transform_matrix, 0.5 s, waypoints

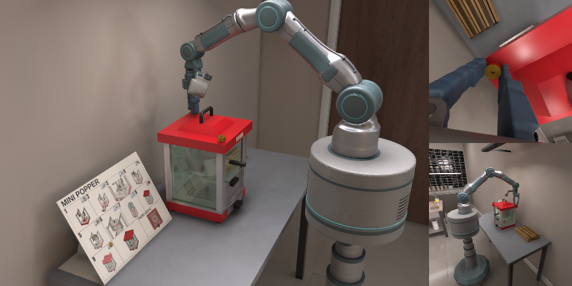R 690 81 364, -1 -1 -100, -84 54 0, 28. Base. Camera -487 1380 959, 59 -71 -39, -77 -64 0
matrix: -0.537 -0.843 -0.009 0.690 -0.843 0.537 -0.011 0.081 0.015 0.002 -1.000 0.364; gripper: 0.028
base: 0.000 0.000 0.000

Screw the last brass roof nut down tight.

matrix: -0.985 0.175 -0.001 0.705 0.175 0.985 -0.005 0.087 0.000 -0.005 -1.000 0.363; gripper: 0.000
